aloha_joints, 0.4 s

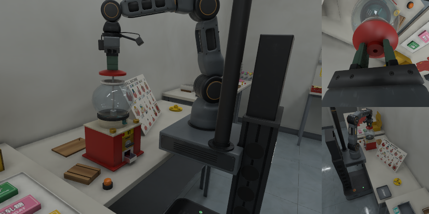R joints -43 5 98 0 77 0, 352 274 377, 0 -1 -100, -69 73 0, 35. Torso joints 475. Base. Camera -221 855 464, 50 -82 -29, -85 -53 5
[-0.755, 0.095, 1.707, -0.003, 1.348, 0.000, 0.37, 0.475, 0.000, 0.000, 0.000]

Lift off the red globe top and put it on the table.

[-0.753, 0.089, 1.630, -0.003, 1.432, -0.002, 0.00, 0.475, 0.000, 0.000, 0.000]
